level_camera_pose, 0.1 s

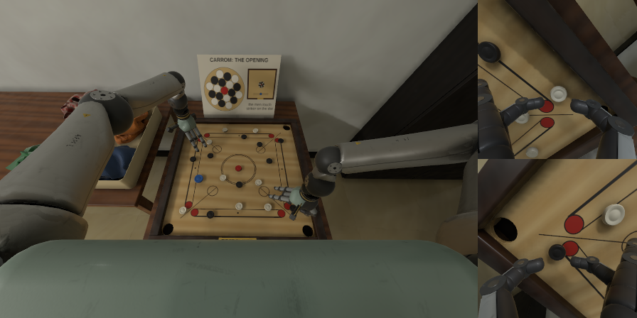R 228 652 187, 0 100 0, -81 0 58, 36, tips 0 -28 129, 23 103 129, 0 26 130, -23 101 131. L -251 647 555, -1 100 0, -63 -1 78, 37, tips 0 28 129, 23 -103 129, 0 -26 131, -23 -103 129. Base. Head 0 57. Camera 677, 0 84 54, 100 0 0
R557663297500600500419500558036t500500500i500500500m500500500r500500500 L437662389499600500437499578037t500500500i500500500m500500500r500500500 B500500500 E500500

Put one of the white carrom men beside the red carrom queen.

R557663297499600500418500558037r500502498 L437663389499600500437499578037
